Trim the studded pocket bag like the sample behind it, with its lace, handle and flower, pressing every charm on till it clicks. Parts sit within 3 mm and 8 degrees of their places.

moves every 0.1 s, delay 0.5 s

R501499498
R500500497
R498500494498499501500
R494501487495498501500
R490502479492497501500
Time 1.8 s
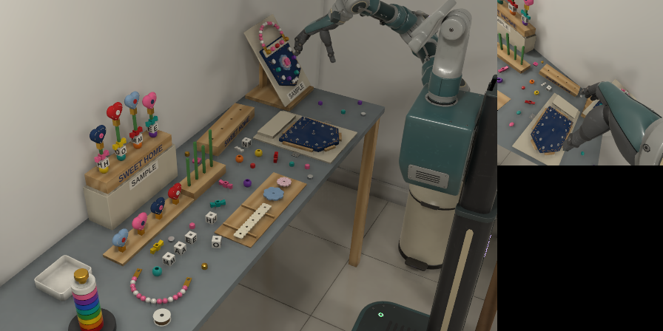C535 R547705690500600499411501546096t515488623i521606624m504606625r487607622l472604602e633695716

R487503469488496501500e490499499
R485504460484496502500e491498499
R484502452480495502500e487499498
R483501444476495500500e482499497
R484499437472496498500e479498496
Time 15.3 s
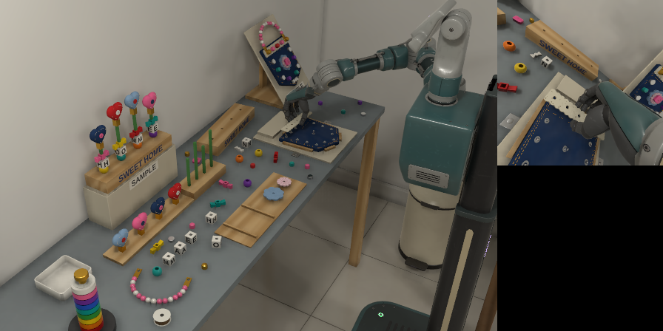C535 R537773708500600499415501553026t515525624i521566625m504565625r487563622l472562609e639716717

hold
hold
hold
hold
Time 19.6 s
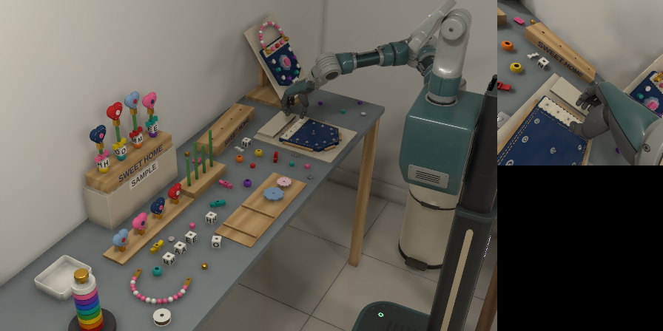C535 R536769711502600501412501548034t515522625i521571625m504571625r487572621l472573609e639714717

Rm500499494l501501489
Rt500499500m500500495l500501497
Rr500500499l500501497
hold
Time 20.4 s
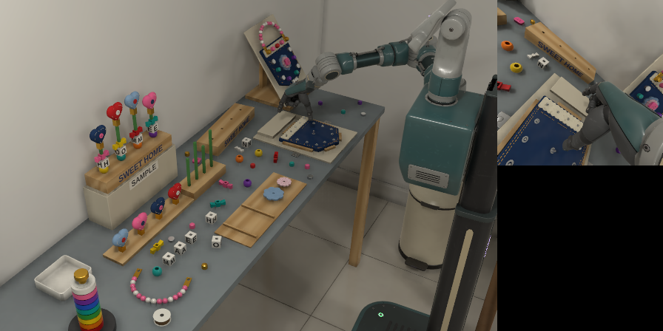C535 R536769711502600501412501548071t515488623i515606623m506543576r490540567l478538562e639714717

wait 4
R497499491500497500500t500509502i500490502
R492499483500494500500t500514502i500485502
R486500471500490500500t500515500i500484496
R481501462500486500500t500511494i500488490
R477501455500483500500t500510488i501489483
R475500451500482500500t501511484i501489487e467503496
R475501450500482500500t501510488i501489493e466500495
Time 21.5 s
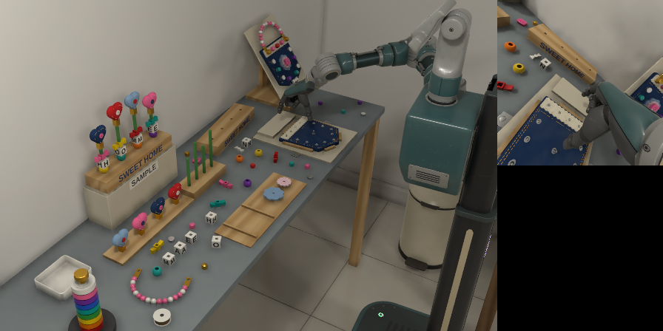C535 R535769709502600500411501546064t515493624i515599625m506543574r490540566l478539559e639714717

R475501450500482500500t501512493i501490499
R475500450499482500500t501510497i501495500
R475500450499482500500t501510499i501495500
R475501450499482500500t499498499i500499499
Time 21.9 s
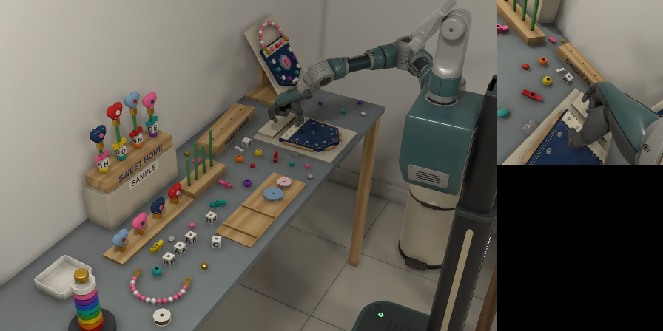C535 R526769693501600501403501526036t516510616i516580611m506543574r490540566l478539559e630716717

R475501450499481501500t499497500i500497499m500500498r500500497l501500498e461502483
R475500450500481501500t500498500i500498500m500501500r500500499l501500500
R475500450500482501500t501503501r500500501
R475501450499482500500t501504500m500500501
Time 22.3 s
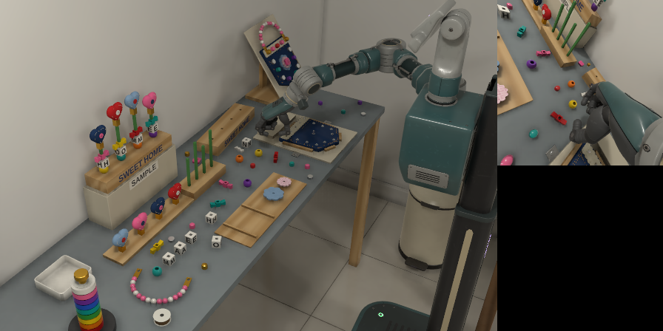C535 R515770672502600501400502500017t517524606i517569608m506543574r490540566l478539559e614716714

R475501450499482500500
R475501450499482500500i500497499m500500499r500500499l500500499e463504469
R475501450499482501500t500501500i500499500m500500501r500500499l500500501e464503466
R474500451499482501500i500499500m500500501l500499500
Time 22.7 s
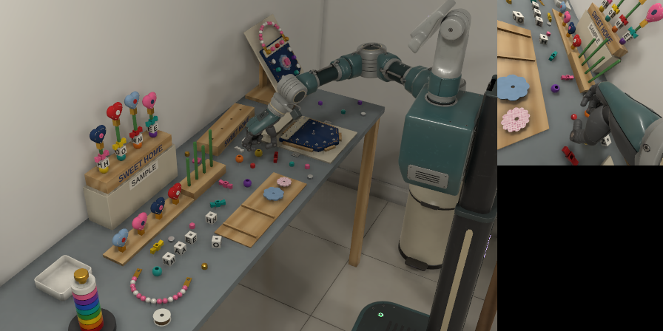C535 R504770652501600501404501473017t517523606i517566607m506544573r490540565l479539559e597717708

R475500451500482501500t500501500i500501500r500500501l500500501
R476501453500483500500
R478502456500484500500
R482502463499486501500
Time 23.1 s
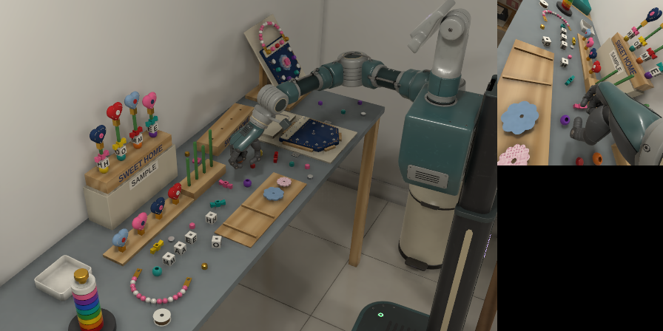C535 R492771631502600499414501448012t517527606i518565607m506543573r490540566l479539559e580719696

R486502470499489501500
R491503481499493501500
R495505489500496500500
R499504496
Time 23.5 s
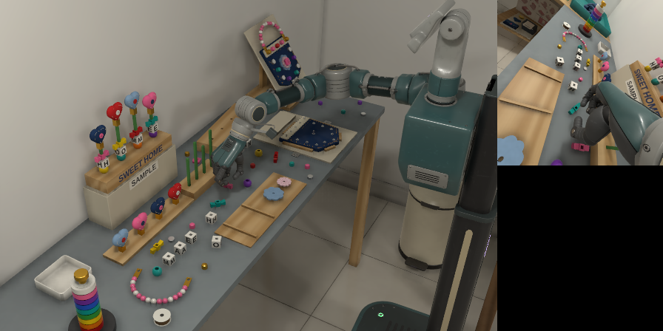C535 R481771611502600499430501428011t517528606i518566607m506543574r490540566l479539560e566721679

hold
hold
hold
hold
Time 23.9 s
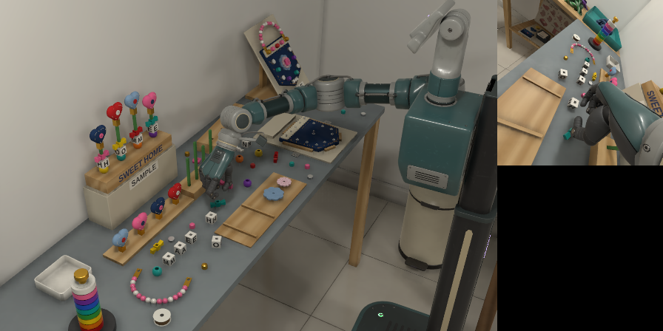C535 R475773601501600498441499419011t517528606i518566607m506543574r490540566l479539560e558724665

hold
hold
R501500500
hold
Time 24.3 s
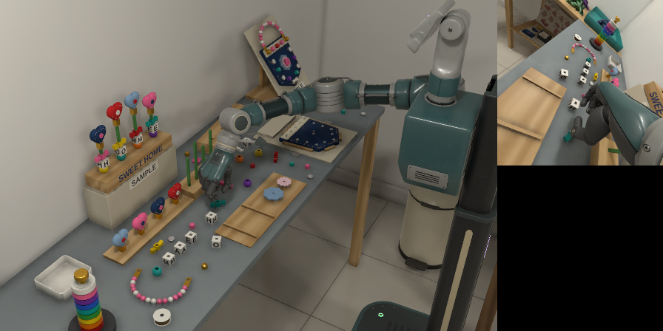C535 R475773600502600498442500419011t517528606i518566607m506543574r490540566l479539560e558725663

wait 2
B502502503
B508510512
R500500499 B517521526
B526533540
B533541551
B537547557
B539550561
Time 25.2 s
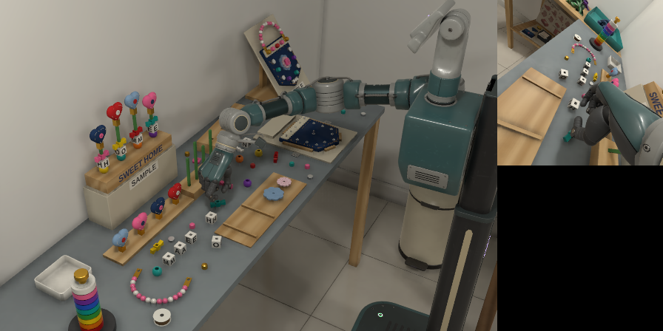C535 R475773600501600498442499418011t517528606i518566607m506543574r490540566l479539560e558725663

B538550561
B535547557
B531541550
B526533541
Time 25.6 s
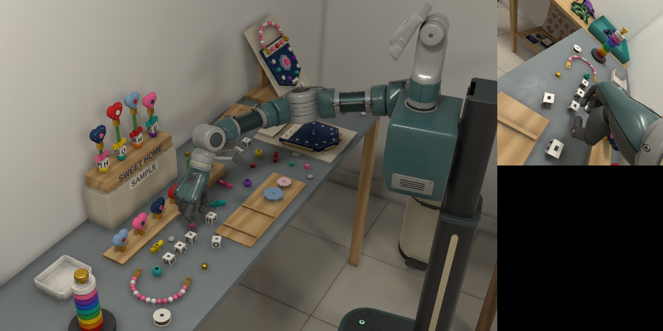C535 R461774577502600498451499413011t517528606i518566607m506543574r490540566l479539560e536725648

B518523529
B509512515
hold
hold
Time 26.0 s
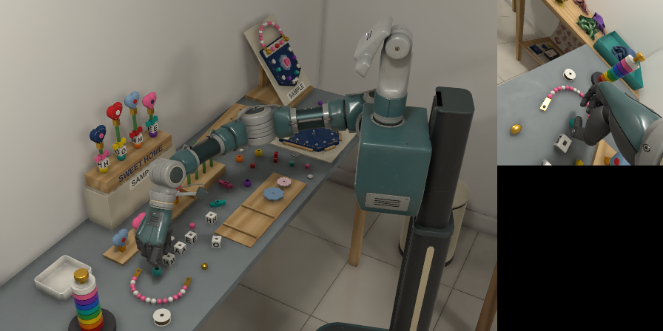C535 R440774531502600499469500405011t517528606i518566607m506543574r490540566l479539560e504725620

hold
hold
hold
hold
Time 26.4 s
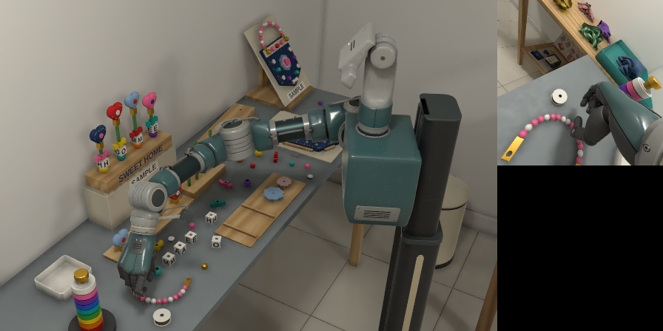C535 R435774512502600499476500403011t517528606i518566607m506543574r490540566l479539560e489724602

hold
hold
R501500500
R501505500
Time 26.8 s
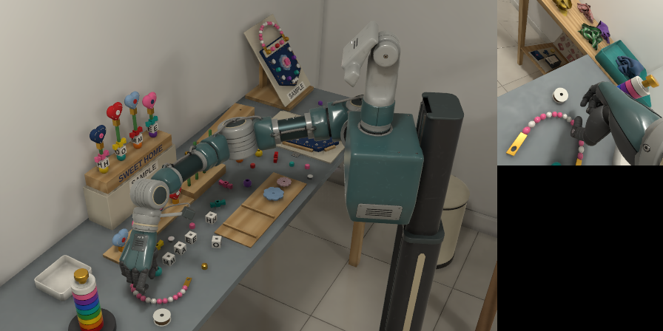C535 R435773514502600499476500403011t517528606i518566607m506543574r490540566l479539560e489725603

R501511500e500501498
R500516500e500500497
R500517500
R501515500500501500500
